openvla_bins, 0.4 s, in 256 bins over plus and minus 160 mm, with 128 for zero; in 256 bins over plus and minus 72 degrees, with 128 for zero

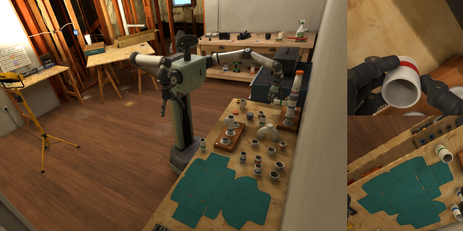R -8 -36 1326, 22 88 43, 83 -40 40, 126, tips 0 -75 145, 23 74 147, 0 74 147, -23 74 147. L 877 -137 1788, 12 83 55, 95 -25 16, 36, tips 0 24 144, 23 -15 145, 0 -29 147, -23 -20 146. Base. Camera 1102, -13 -82 -55

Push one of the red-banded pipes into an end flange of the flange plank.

128 128 128 128 128 128 255 128 128 128 128 128 128 128 128 128 128 128 128 67 95 88 125 115 120 41 128 122 124 128 130 127 128 131 126 128 130 127 128 128 128
